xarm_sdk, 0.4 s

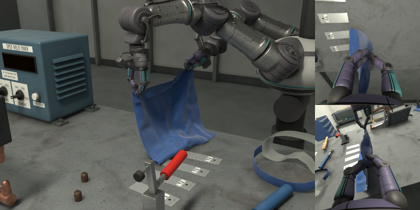R 248 282 1054, 13 93 -33, 97 -19 -13, 0, tips 0 -2 96, 8 1 97, -8 0 97. L 275 499 1036, 0 0 -100, 99 -12 0, 0, tips 0 4 96, 8 -2 97, -8 -1 97. Camera -191 1132 1272, 51 -79 -33, -84 -54 -2
right.set_servo_cartesian([248.4, 282.3, 1053.9, -158.0, -69.2, 58.5])
right.set_gripper_position(0)
right.move_thumb(0.0, -1.8, 96.4)
right.move_index(7.6, 1.3, 97.4)
right.move_middle(-7.6, -0.2, 96.8)
left.set_servo_cartesian([274.7, 498.9, 1036.2, 179.9, 0.1, 82.8])
left.set_gripper_position(0)
left.move_thumb(0.0, 4.4, 96.1)
left.move_index(7.6, -1.7, 96.5)
left.move_middle(-7.6, -1.1, 96.7)

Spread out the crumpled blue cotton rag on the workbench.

right.set_servo_cartesian([310.6, 274.1, 989.5, -141.9, -66.8, 33.2])
right.move_thumb(0.0, 13.2, 87.4)
right.move_index(7.6, -11.3, 90.6)
right.move_middle(-7.6, -11.5, 90.7)
left.set_servo_cartesian([336.8, 490.5, 974.0, 175.3, -4.6, 83.0])
left.move_thumb(0.0, -10.1, 87.8)
left.move_index(7.6, 9.2, 90.9)
left.move_middle(-7.6, 9.3, 91.1)
